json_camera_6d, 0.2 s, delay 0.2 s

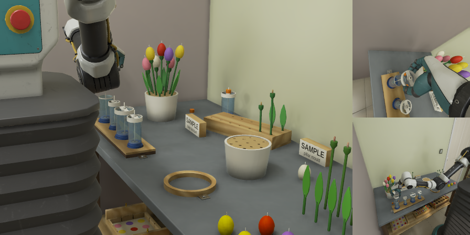R -227 -128 1679, -1 96 27, 29 -26 92, 46, tips 15 15 124, 24 76 126, 6 77 125, -10 43 56, -22 42 51. Base. Camera 523, 1 -96 -29
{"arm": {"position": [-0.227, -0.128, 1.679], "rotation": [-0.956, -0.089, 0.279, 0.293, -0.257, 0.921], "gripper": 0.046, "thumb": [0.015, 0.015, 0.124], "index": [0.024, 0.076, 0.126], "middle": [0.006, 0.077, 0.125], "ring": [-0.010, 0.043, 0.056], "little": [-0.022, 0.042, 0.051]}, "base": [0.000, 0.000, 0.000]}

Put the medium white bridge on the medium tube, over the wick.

{"arm": {"position": [-0.234, -0.111, 1.686], "rotation": [-0.945, -0.101, 0.310, 0.326, -0.260, 0.909], "gripper": 0.032, "thumb": [0.016, 0.026, 0.123], "index": [0.023, 0.071, 0.125], "middle": [0.006, 0.070, 0.124], "ring": [-0.010, 0.043, 0.056], "little": [-0.022, 0.042, 0.051]}, "base": [0.000, 0.000, 0.000]}
